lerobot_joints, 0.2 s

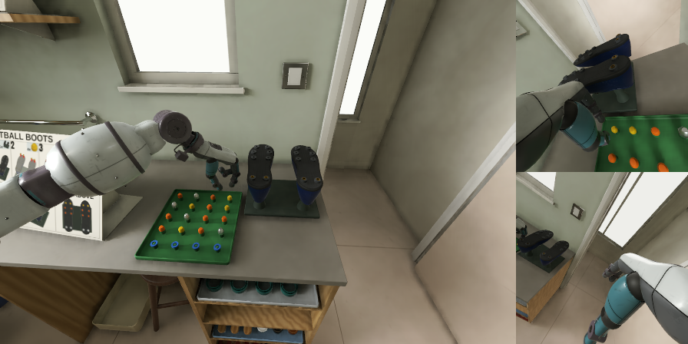R joints 105 82 -17 124 -84 109 -142, 469 -433 469, 0 0 -100, 100 0 0, 119, tips 21 -14 152, 30 130 154, 6 130 155. L joints 98 48 -63 100 86 -65 -16, 764 142 82, 0 -1 -100, -48 88 -1, 9, tips 22 -37 153, 23 -79 155, 8 -54 93. Torso joints 369. Base. Head 3 36. Camera 243 5 515, 81 4 -59, 5 -100 0
{"right_j1.pos": 104.8, "right_j2.pos": 82.3, "right_j3.pos": -17.1, "right_j4.pos": 124.1, "right_j5.pos": -84.5, "right_j6.pos": 109.3, "right_j7.pos": -141.7, "right_grip.pos": 100, "right_thumb_x.pos": 21.3, "right_thumb_y.pos": -13.6, "right_thumb_z.pos": 151.9, "right_index_x.pos": 29.9, "right_index_y.pos": 129.6, "right_index_z.pos": 153.6, "right_middle_x.pos": 5.7, "right_middle_y.pos": 130.3, "right_middle_z.pos": 154.5, "left_j1.pos": 97.6, "left_j2.pos": 48.3, "left_j3.pos": -62.6, "left_j4.pos": 100.0, "left_j5.pos": 85.9, "left_j6.pos": -65.0, "left_j7.pos": -16.2, "left_grip.pos": 8, "left_thumb_x.pos": 21.6, "left_thumb_y.pos": -36.6, "left_thumb_z.pos": 152.9, "left_index_x.pos": 23.4, "left_index_y.pos": -78.6, "left_index_z.pos": 154.9, "left_middle_x.pos": 8.1, "left_middle_y.pos": -54.3, "left_middle_z.pos": 92.6, "t1.pos": 369.5, "forward.pos": 0.0, "left.pos": 0.0, "turn_left.pos": 0.0, "pan.pos": 3.0, "tilt.pos": 36.0}

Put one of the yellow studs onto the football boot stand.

{"right_j1.pos": 104.9, "right_j2.pos": 82.3, "right_j3.pos": -17.1, "right_j4.pos": 124.1, "right_j5.pos": -84.4, "right_j6.pos": 109.3, "right_j7.pos": -141.6, "right_grip.pos": 100, "right_thumb_x.pos": 21.2, "right_thumb_y.pos": -13.5, "right_thumb_z.pos": 151.9, "right_index_x.pos": 30.0, "right_index_y.pos": 129.5, "right_index_z.pos": 153.6, "right_middle_x.pos": 5.7, "right_middle_y.pos": 130.2, "right_middle_z.pos": 154.5, "left_j1.pos": 95.4, "left_j2.pos": 47.9, "left_j3.pos": -63.1, "left_j4.pos": 100.3, "left_j5.pos": 83.8, "left_j6.pos": -62.8, "left_j7.pos": -16.0, "left_grip.pos": 9, "left_thumb_x.pos": 21.5, "left_thumb_y.pos": -35.6, "left_thumb_z.pos": 153.2, "left_index_x.pos": 23.3, "left_index_y.pos": -80.2, "left_index_z.pos": 155.2, "left_middle_x.pos": 8.5, "left_middle_y.pos": -54.3, "left_middle_z.pos": 93.6, "t1.pos": 369.5, "forward.pos": 0.0, "left.pos": 0.0, "turn_left.pos": 0.0, "pan.pos": 3.0, "tilt.pos": 36.0}
